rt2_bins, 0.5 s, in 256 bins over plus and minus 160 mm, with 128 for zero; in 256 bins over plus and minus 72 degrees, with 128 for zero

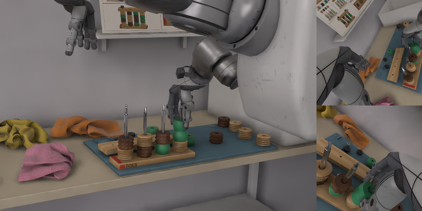R 577 -25 910, 0 0 -100, 100 1 0, 33, tips 14 25 134, 26 74 135, 6 75 135, -11 47 61. L 570 263 1130, 0 0 -100, -77 64 0, 104, tips 9 10 133, 25 -112 135, 6 -113 135, -11 -113 131. Base. Camera -527 632 1288, 86 -45 -25, -46 -89 3

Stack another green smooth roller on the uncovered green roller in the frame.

0 130 126 150 128 128 128 167 128 114 131 129 135 130 128 135 130 128 128 128 128 128 128 128 128 128 0 128 128 128 128 128 128 128 128 128 128 128 128 128 128 128
